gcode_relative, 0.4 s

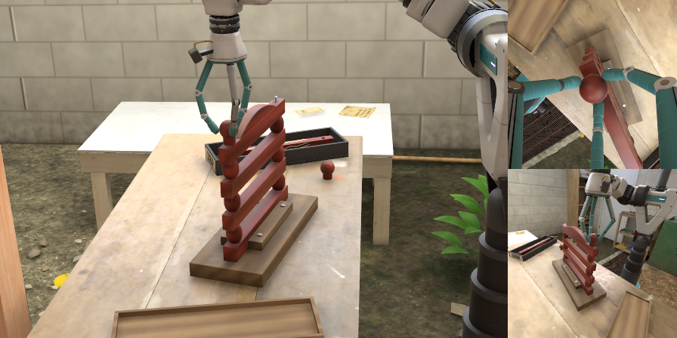R 568 -99 1053, 0 0 -100, 26 -96 0, 37, tips 0 -23 198, 27 6 199, -14 18 199. Base. Camera 494 1457 1612, 2 -92 -39, -100 0 -4

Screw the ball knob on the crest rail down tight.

G91 G1 X0.0 Y0.0 Z0.0 A0.0 B0.0 C0.0 S51.4
M100 (thumb) 0.0 -9.8 1.3
M100 (index) -0.3 7.9 0.0
M100 (middle) -16.2 0.5 0.1
